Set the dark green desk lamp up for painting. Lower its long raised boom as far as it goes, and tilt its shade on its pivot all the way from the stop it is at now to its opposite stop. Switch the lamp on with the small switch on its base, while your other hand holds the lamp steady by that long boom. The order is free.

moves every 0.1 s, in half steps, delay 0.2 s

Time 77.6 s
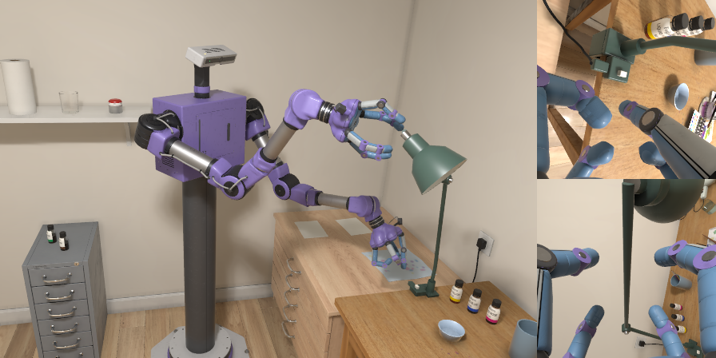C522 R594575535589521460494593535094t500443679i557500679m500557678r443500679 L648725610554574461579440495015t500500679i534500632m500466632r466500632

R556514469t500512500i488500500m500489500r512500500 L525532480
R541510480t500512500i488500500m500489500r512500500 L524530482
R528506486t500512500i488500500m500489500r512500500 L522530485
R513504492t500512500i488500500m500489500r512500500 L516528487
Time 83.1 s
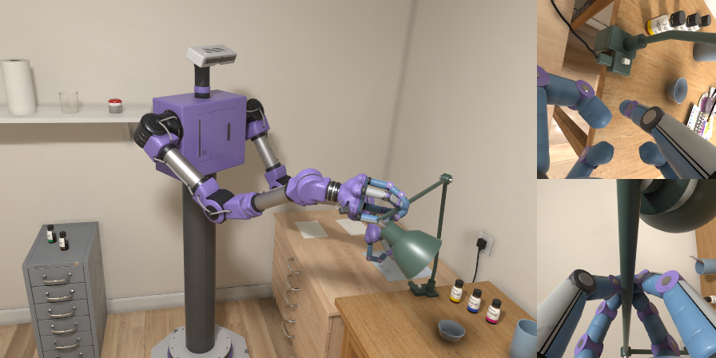C522 R603622518593504464523570567005t500490676i510500675m502514676r488498676 L642721613554574461579439494015t500500679i534500632m500466632r466500632

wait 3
Rt500517488i477500484m497475483r525503483
Rt500506496i494500497m497485491r506503497
Rt500472509i544500513m497525508r458503512
R490516503t500431510i597500505m497563510r403503503
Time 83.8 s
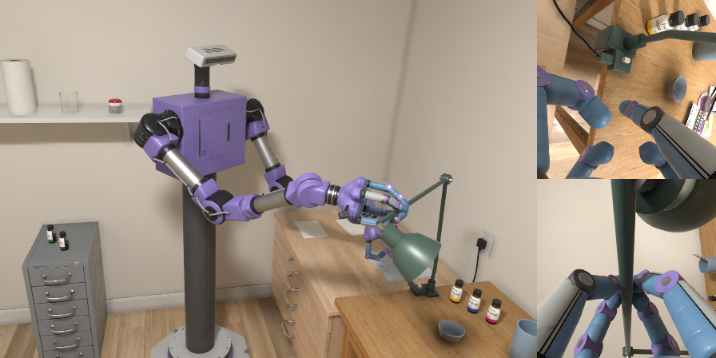C522 R603622518593502464525569568005t500490676i510500675m503514676r488497676 L641720614554575461579439494015t500500679i534500632m500466632r466500632

Rt500415503i625500484m498590504r377504482
Rt500439497i597500471r411501476
Rt500467493m500540493r456500478
R500500500t500484495m500518494r485500490
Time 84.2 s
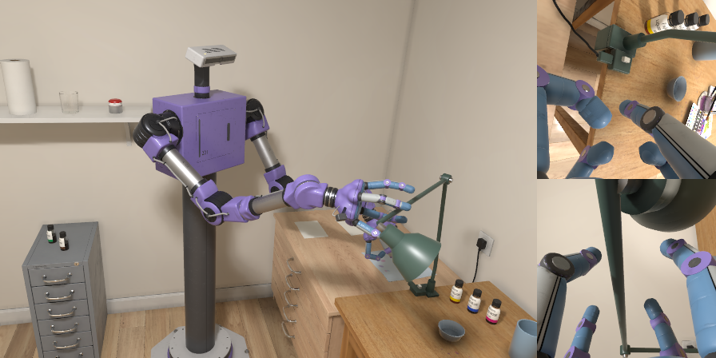C522 R601624518593503464524568569120t500427687i594500686m500567687r404500685 L641719614554575461579439494015t500500679i534500632m500466632r466500632

Ri506500494m500509497r490500492
Rt500494498
Rt500496499i502500498r496500496
R498500500t500505500m500495500
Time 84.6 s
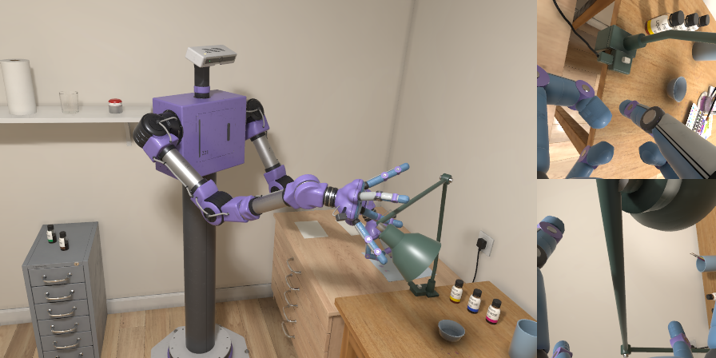C522 R601624519593503464524568569196t500392679i644500659m500608679r358500661 L641719614554575461579439494015t500500679i534500632m500466632r466500632

R485500506t500515500m500488500
R466500513t500513500m500488500
R442498521502500500500t500509500m500489500
R426496521506500497500t500505500m500489500
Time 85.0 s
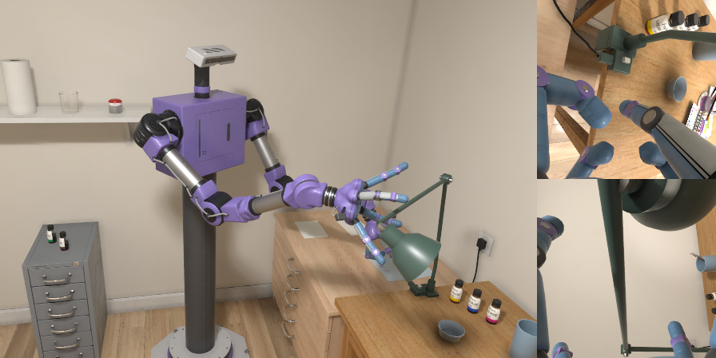C522 R600624519593503464524568569188t500396679i646500657m500604679r358500661 L641719614554575461579439494015t500500679i534500632m500466632r466500632

R422498508518502495500t500505500m500489500
R428500489529504492500t500505500m500489500
R440500475535506489500t500507500m500489500
R451502469537506488500t500508500m500488500
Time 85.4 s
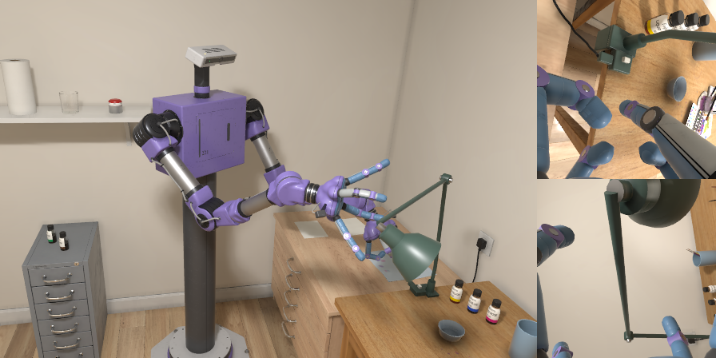C522 R586624522593504463526564572163t500407679i646500657m500589679r358500661 L641719614554575461579439494015t500500679i534500632m500466632r466500632

R458502466537506488500t500508500m500488500
R462500463537506488500t500508500m500488500
R468502460537506488500t500508500m500488500
R474502459535506489500t500508500m500488500
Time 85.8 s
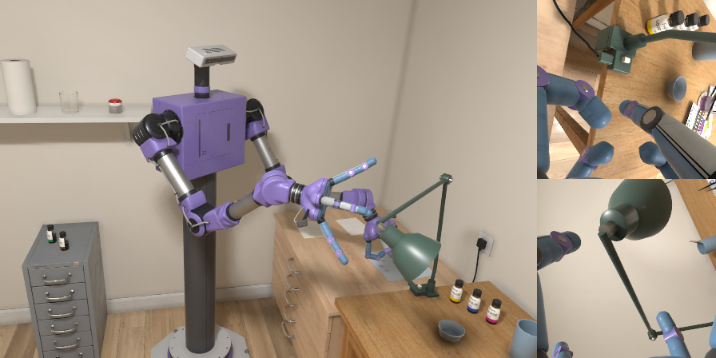C522 R575624516592506461534540585140t500416679i646500657m500576679r358500661 L641719614554575461579439494015t500500679i534500632m500466632r466500632

R487504453535506489500t500508500m500488500
R504506447535506489500t500508500m500488500
R534510446525504492500t500511500m500488500
R559510451514502496500t500512500m500489500
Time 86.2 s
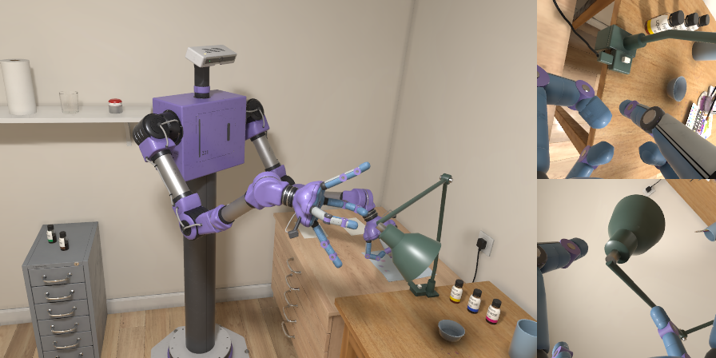C522 R570625507591509459540514591116t500426679i646500657m500561679r358500661 L641719614554575461579439494015t500500679i534500632m500466632r466500632

R569508461506502499500t500512500m500494500
R562508470t500513500m500496500
R551506478t500513500
R542506482t500503499i499500501m500494499
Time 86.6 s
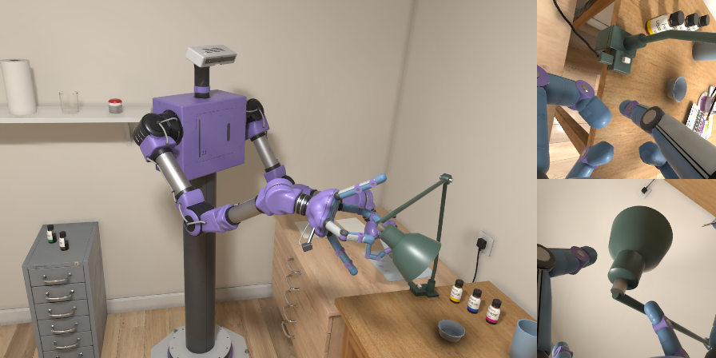C522 R580627497590511459542499591089t500440679i646500657m500549679r358500661 L641719614554575461579439494015t500500679i534500632m500466632r466500632

R532504487t500509497i495500505m500483495r499500499
R523502492t500503500i500500501m500501500r495500496
R512502496i501500499m500505501
R504500499r495500496
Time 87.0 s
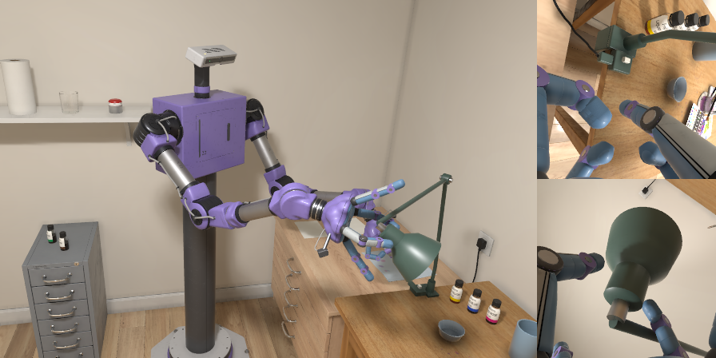C522 R589628493590511458542499591072t500450678i645500658m500542678r359500662 L641719614554575461579439494015t500500679i534500632m500466632r466500632

Rr496500496
Ri503500497r498500498
hold
R502500498t500511500i503500497m500490500
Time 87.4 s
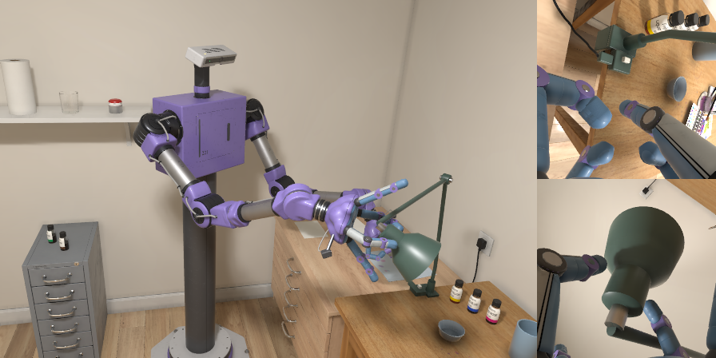C522 R590628492590511458542500591073t500453679i643500660m500546679r355500659 L641719614554575461579439494015t500500679i534500632m500466632r466500632

R503502495t500512500m500488500
R503500495498498498500t500513500m500488500
R502500498t500512500m500488500
Rt500506498i503500497m500492497r502500501
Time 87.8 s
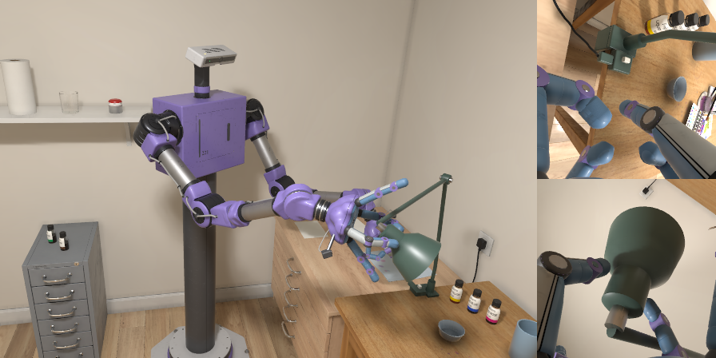C522 R591628492590511458542500591059t500462679i643500661m500540679r354500657 L641719614554575461579439494015t500500679i534500632m500466632r466500632

Rt500513493i499500500m500482491r506500505
Rt500521486i496500503m500470481r508500506
Rt500525485i494500505m500467479r508500506
R498502502503500504500t500526486i495500504m500466480r508500506
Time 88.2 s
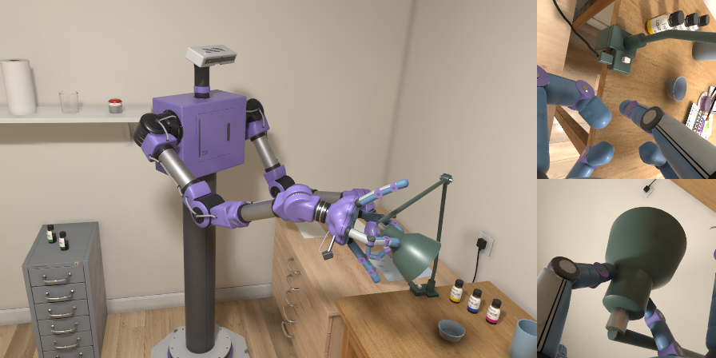C522 R591628491591510459542500591044t500468679i641500662m500531678r356500659 L641719614554575461579439494015t500500679i534500632m500466632r466500632

R497504505505500509500i496500503r508500505
R495506505509500517500r508500505
R493508505511500523500i497500502r508500505
R491510507512500526500r507500504
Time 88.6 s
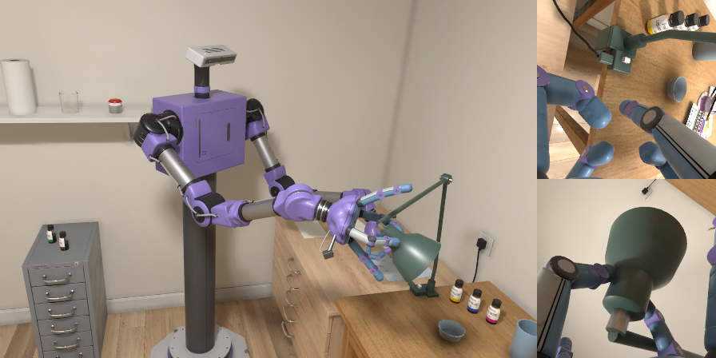C522 R591628491590513459542500591041t500469678i633500668m500530677r366500667 L641719614554575461579439494015t500500679i534500632m500466632r466500632

R489512508515500530500i498500501r507500504
R487512508517500534500r507500504
R485510508517502534500i498500501r506500503
R483508511517500534500i496500502r506500503
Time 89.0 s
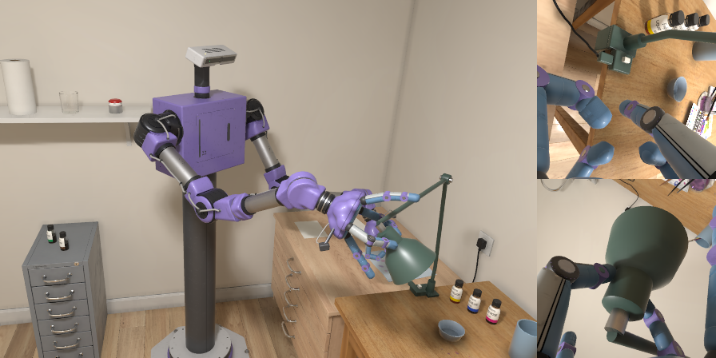C522 R590631492586532460542500591041t500469678i629500671m500530677r375500672 L641719614554575461579439494015t500500679i534500632m500466632r466500632

R483508511517500534500i496500502m501467481r505500503
R483506511515500534500i495500502
R481504511515500534500i495500502
R479504511517500534500i495500503
